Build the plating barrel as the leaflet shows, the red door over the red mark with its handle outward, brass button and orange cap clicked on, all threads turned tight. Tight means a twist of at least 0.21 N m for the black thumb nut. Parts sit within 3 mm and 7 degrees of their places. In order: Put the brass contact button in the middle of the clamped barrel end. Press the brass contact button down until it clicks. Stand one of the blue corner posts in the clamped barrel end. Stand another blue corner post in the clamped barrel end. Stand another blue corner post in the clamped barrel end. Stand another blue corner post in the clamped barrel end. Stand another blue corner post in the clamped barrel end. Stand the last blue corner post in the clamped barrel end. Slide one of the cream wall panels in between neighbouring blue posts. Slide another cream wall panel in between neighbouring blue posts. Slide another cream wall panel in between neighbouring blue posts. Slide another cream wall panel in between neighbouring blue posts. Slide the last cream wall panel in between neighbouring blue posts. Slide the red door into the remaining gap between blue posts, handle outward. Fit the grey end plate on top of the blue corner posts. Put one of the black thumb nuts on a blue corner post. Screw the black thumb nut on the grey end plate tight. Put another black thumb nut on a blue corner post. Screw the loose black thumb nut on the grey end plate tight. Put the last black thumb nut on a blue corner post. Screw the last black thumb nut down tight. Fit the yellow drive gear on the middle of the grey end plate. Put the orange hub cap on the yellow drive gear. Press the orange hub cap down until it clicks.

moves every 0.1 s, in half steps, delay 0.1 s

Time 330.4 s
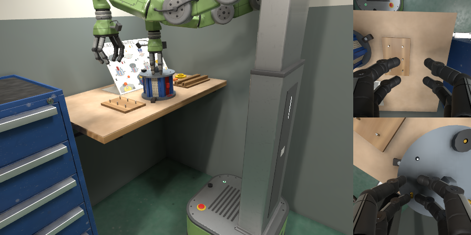C523 R472561532500600500509500600017t518484647i518516647m482512647r482489646e549500536 L430539489500600501437501422039t518527646i518472646m482472647r482528647e502496467

R513498516500622500500r500499501
R517500512500622500500r500499502
R520500509500624500500r500499501
R521500507500624500500
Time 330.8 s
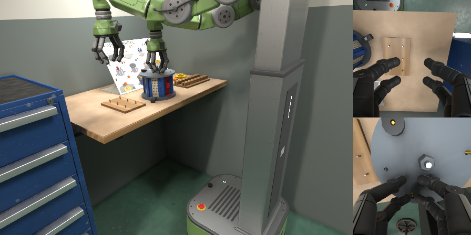C523 R474561535500600500583500556017t518484647i518516647m482512647r482489646e551504537 L430539489500600501437501422039t518527646i518472646m482472647r482528647e502496467

R520498502502624499500
R520498499502624499500
R519498492500624500500
R518500491500622500500
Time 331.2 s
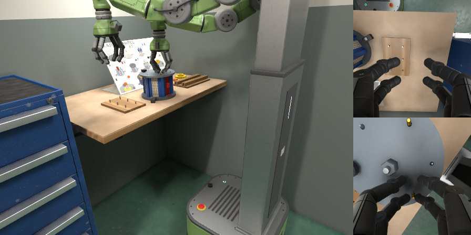C523 R478561536500600500596500471017t518484647i518516647m482512647r482489647e554508538 L430539489500600501437501422039t518527646i518472646m482472647r482528647e502496467

R516500487500622500500m500499499
R512500486500624500500
R508500481500624500500m500498499
R505498481500624500500
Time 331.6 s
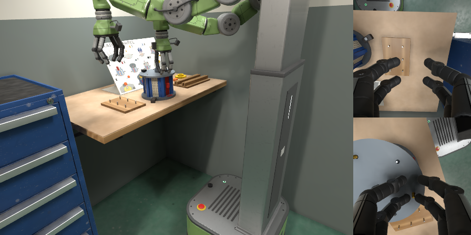C523 R481561533500600500539500408017t518484647i518516647m482512647r482489647e557512537 L430539489500600501437501422039t518527646i518472646m482472647r482528647e502496467

R501500482500624500500
R496500483500624500500m500500501
R493500485497624500500
R490498488498624501500m500501500
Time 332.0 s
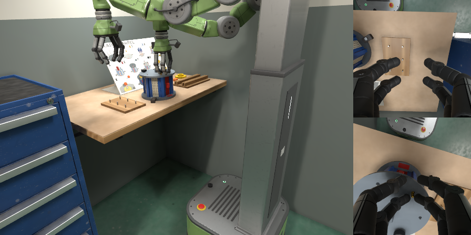C523 R480561529500600501453501412017t518484647i518516647m482511646r482489647e556515536 L430539489500600501437501422039t518527646i518472646m482472647r482528647e502496467

R487498490500624500500
R485498494500624500500
R484498500500624500500
R486500501500620500500
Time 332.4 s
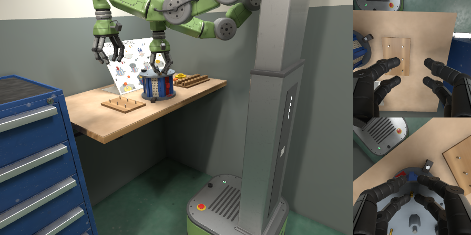C523 R477561527500600500402500481017t518484647i518516647m482511646r482489647e552517535 L430539489500600501437501422039t518527646i518472646m482472647r482528647e502496467

R488500502500600500500
R493498503500572503500
R498498504500540503500
Rr500501499
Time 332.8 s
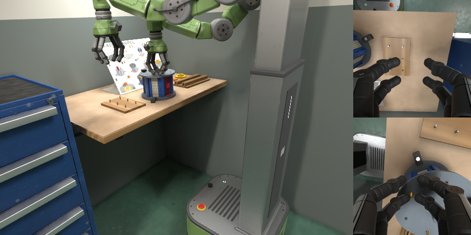C523 R474561528500600500413500550017t518484647i518516647m482512646r482488647e549517535 L430539489500600501437501422039t518527646i518472646m482472647r482528647e502496467

R503498500500502500500r500502499
hold
hold
Rm500508500r500493500
Rm500507500r500494499
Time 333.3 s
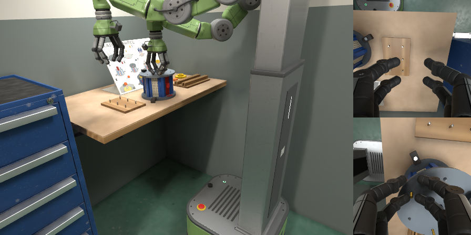C523 R474561528500600500417500555017t518484647i518516647m482512646r482488646e549517535 L430539489500600501437501422039t518527646i518472646m482472647r482528647e502496467

Rm500508500r500494499
Rm500509500r500492500
Rm500509500r500490501
Rm500509500r500490501
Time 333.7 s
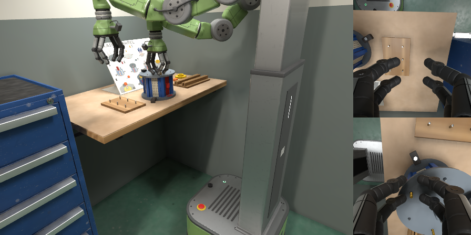C523 R474561528500600500417500555017t518484647i518516647m482522646r482480646e549517535 L430539489500600501437501422039t518527646i518472646m482472647r482528647e502496467

Rr500492500
Rm500504500r500495500
hold
hold
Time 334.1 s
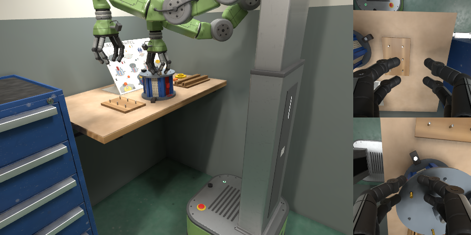C523 R474561528500600500417500555017t518484647i518516647m482529646r482471646e549517535 L430539489500600501437501422039t518527646i518472646m482472647r482528647e502496467

R506494498500476500500
R510488497500446500500
R516490497500414500500
R519496498500392500500
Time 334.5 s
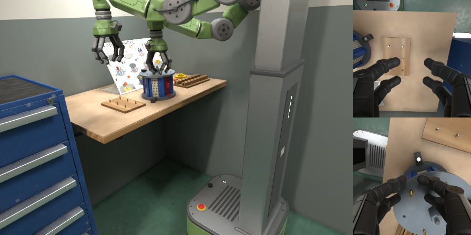C523 R475559527500600500406500533017t518484647i518516647m482529646r482471646e549517535 L430539489500600501437501422039t518527646i518472646m482472647r482528647e502496467

R521498501500380500500
R521498504500376500500
R520500509500376500500
R517500512500376500500
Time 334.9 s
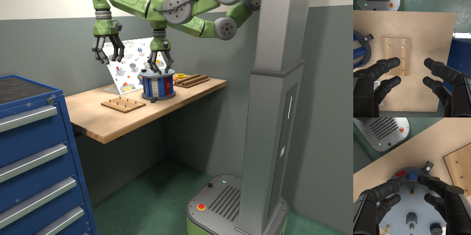C523 R479559528500600500413500450017t518484647i518516647m482529646r482471646e553516535 L430539489500600501437501422039t518527646i518472646m482472647r482528647e502496467

R514500514500376500500
R509498518500376500500
R507498518500376500500
R502498519500376500500
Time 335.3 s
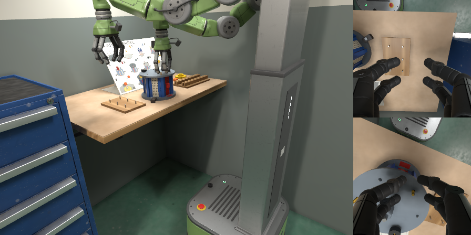C523 R481559531500600500484500401017t518484647i518516647m482529646r482471646e556515536 L430539489500600501437501422039t518527646i518472646m482472647r482528647e502496467

R499500518500376500500
R495500517500376500500
R490498513501376502500
R487498513501376502500
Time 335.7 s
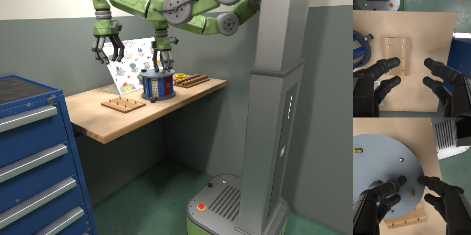C523 R480559534500600500566499425017t518484647i518516647m482529646r482471646e556512537 L430539489500600501437501422039t518527646i518472646m482472647r482528647e502496467

R486498508500376500500
R485498504500376500500
R484498500498376501500
R485498497500376503500
